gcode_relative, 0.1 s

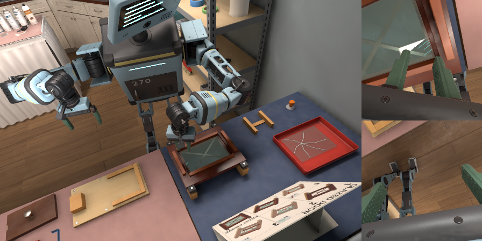R 358 -297 278, 1 0 -100, 0 -100 0, 110. L 480 87 137, 0 1 -100, -35 -94 0, 34. Base. Camera 1036 61 904, -68 4 -73, 18 98 -11

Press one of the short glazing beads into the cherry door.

T2 G91 G1 X8.0 Y-8.7 Z0.0 A0.0 B-0.2 C7.8 S34.2
